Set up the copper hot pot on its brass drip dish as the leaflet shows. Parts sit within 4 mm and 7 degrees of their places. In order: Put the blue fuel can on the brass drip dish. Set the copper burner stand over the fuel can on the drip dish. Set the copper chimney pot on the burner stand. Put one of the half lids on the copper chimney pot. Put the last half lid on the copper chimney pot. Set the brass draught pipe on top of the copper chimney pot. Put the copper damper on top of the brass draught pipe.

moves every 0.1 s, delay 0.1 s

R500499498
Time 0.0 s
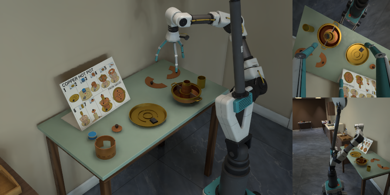C536 R541787745500600500426500433175t500404700i583548700m417548700e629734762

R500500498
Re500499502
R500501499e500495501
Re501491501
Re502488501
Re502486500
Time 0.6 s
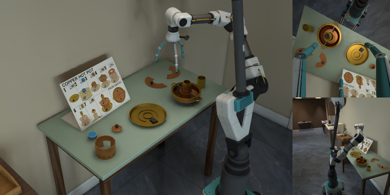C536 R541788745500600500426500433175t500404700i583548700m417548700e630731762

R499500499e502485500
Re502484500
Re502484500
R500499498e502485500
R500498498e501488501
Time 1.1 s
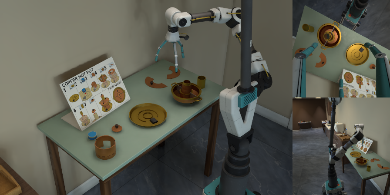C536 R541788745500600500426500433175t500404700i583548700m417548700e631724762

Re501491501
hold
hold
hold
hold
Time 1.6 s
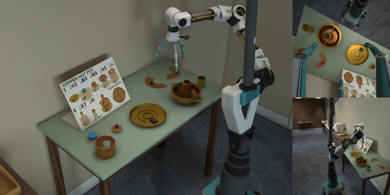C536 R541788745500600500426500433175t500404700i583548700m417548700e631722761

hold
hold
B501503501
B503512502
B506524504
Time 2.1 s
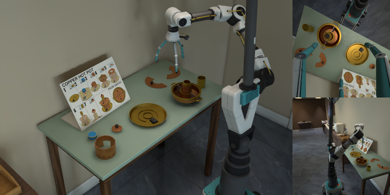C536 R540787744500600499426499433175t500404700i583548700m417548700e629721761

B509536506
B511547508
B513555510
B515561511
B516564511
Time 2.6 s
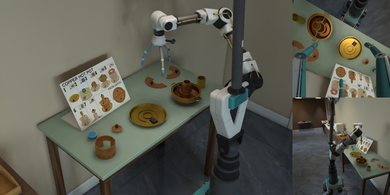C536 R514788728500600500428500430175t500404700i583548700m417548700e601721747

B516565511
B516563512
B515560512
B513554510
B511547508
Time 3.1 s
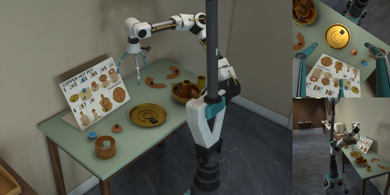C536 R481788707501600500431500428175t500404700i583548700m417548700e570721731

B510537507
B507526505
B504514503
hold
hold
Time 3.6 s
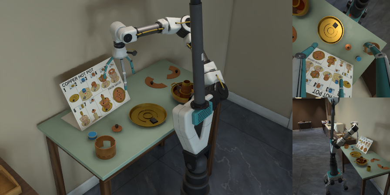C536 R469787698501600500432500427175t500404700i583548700m417548700e559722724

hold
hold
hold
hold
hold
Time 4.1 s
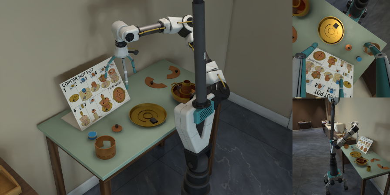C536 R470787699500600500432500427175t500404700i583548700m417548700e558721724

hold
hold
hold
R495505494500497500500t500503500i498499500m502499500
R490512490500493500500t500508500i493496500m507496500
R481524482500487500500t500512500i490494500m510494500
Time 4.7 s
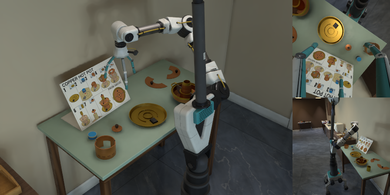C536 R470788699500600500433500426175t500406700i582547700m418547700e557722724

R474532477500482500500t500511500i490495500m510495500e470517496
R468539472500478500500t500511500i491495500m509495500e463521493
R466542471500477500500t500511500i491495500m509495500e460524491
R465544469500476500500t500511500i491494500m509494500e459527490
R465545469500476501500t500511500i491494500m509494500e459529489
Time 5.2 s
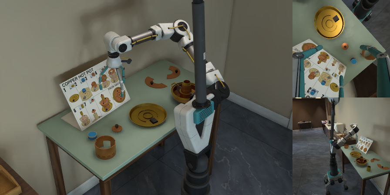C536 R458802690501600500455500411138t500425700i565538700m435538700e542730721

R465544469500475501500t500511500i491494500m509494500e459531487
R465545469500475501500t500511500i490495500m510495500e461532485
R465545470500475501500t500511500i490495500m510495500
R465546470500476501500t500511500i490495500m510495500
R465547470500476501500t500511500i490494500m510494500
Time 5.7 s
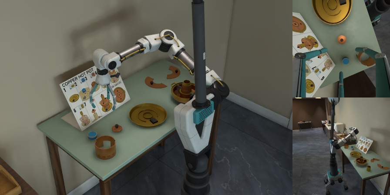C536 R444821678501600500488500401102t500444700i550529700m450529700e526743714

R465549469500476501500t500512500i490494500m510494500e464539475
R466551470501476501500t500505500i490494500m510494500
R468551472501477501500t500510498i487492498m513492498
R475548477501482501500t500502500i499499500m501499500e474536475
R483541484500488501500t500506499i493496499m507496499e482531484
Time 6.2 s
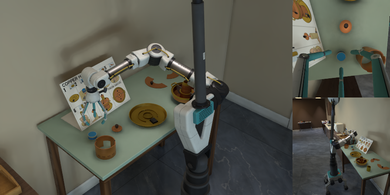C536 R430841666501600500521500402065t500459699i533519699m467519699e512759703

R491528491t500499501i503502501m497502501e490519491
R497516495
R499506499500499501500
hold
hold
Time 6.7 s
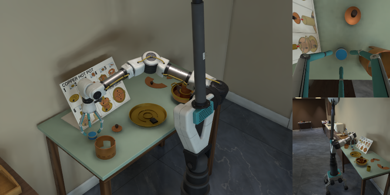C536 R427851663500600500529500404069t500459700i536521700m464521700e510763701

hold
R501499499
hold
R501498498
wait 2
R502505500
R502512501t500503500i497499500m503499500
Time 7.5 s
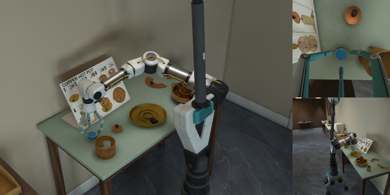C536 R427851663500600500529500404070t500459700i536521700m464521700e510763701

R503520502i497498499m503498499
R502522501t500508498i489494498m511494498
R501518500t500504500i497498500m503498500
R501512499t500504500i497498501m503498501
Rt500503501i498498501m503498501
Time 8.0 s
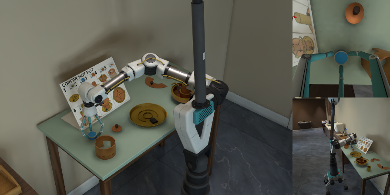C536 R427858664500600500529500404054t500466699i529517699m471517699e509768702

Rt500504500i496498500
Rt500505500i496498500m504497500
Rt500500501i499500500m501500500
Rt500507498i490494497m510494497
Rt500515496i480488494m520489494
